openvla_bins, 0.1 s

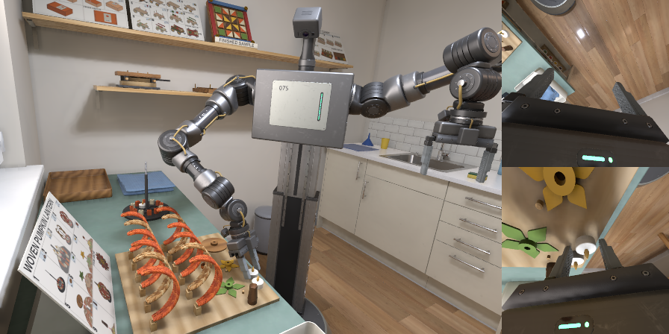R 3 340 934, 29 96 2, 53 -18 83, 49. L 490 16 695, -7 96 26, 95 14 -27, 110. Base. Camera 598, 7 -96 -25

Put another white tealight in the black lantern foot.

128 128 128 128 128 128 22 128 128 128 128 128 128 255 128 128 128
